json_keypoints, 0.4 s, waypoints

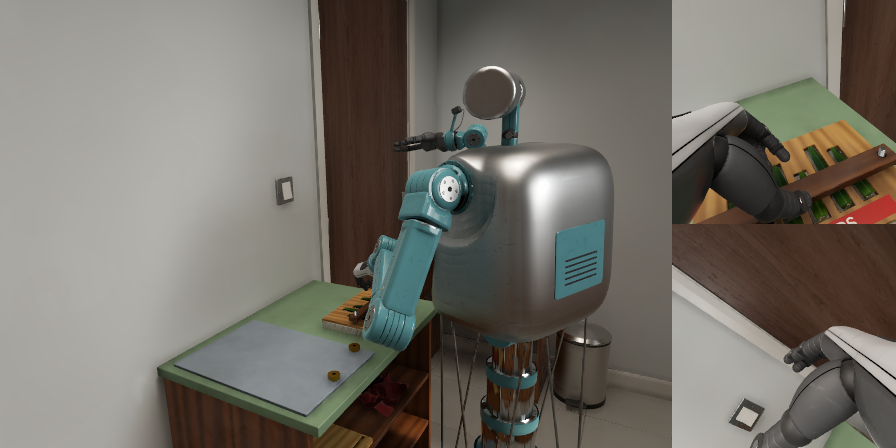R 463 -28 507, 37 93 -3, 90 -37 -23, 96, tips 15 -12 123, 21 106 124, 4 106 125. L 366 170 94, 22 -44 -87, -89 -45 0, 24, tips 15 -20 124, 15 -74 126, 6 -44 74. Base. Camera -719 957 615, 83 -51 -23, -53 -85 -4
{"right": {"points": [418.3, -139.4, 511.0, 411.1, -6.6, 520.1, 515.5, -49.8, 493.8], "thumb": [15.0, -12.0, 123.1], "index": [21.2, 105.6, 124.3], "middle": [4.0, 106.3, 125.3]}, "left": {"points": [339.0, 222.8, 198.1, 346.3, 159.6, 94.0, 385.6, 179.4, 94.0], "thumb": [14.7, -19.7, 124.4], "index": [15.0, -73.5, 125.7], "middle": [6.5, -43.8, 73.7]}, "base": [0.0, 0.0, 0.000]}

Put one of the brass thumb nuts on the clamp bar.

{"right": {"points": [418.5, -139.4, 510.9, 411.2, -6.6, 520.0, 515.6, -49.8, 493.7]}, "left": {"points": [339.0, 223.0, 216.2, 346.1, 159.9, 112.0, 385.3, 179.6, 112.0], "thumb": [14.8, -19.1, 124.4], "index": [15.0, -73.2, 125.7], "middle": [6.5, -43.9, 73.9]}, "base": [-0.2, -0.1, 0.000]}
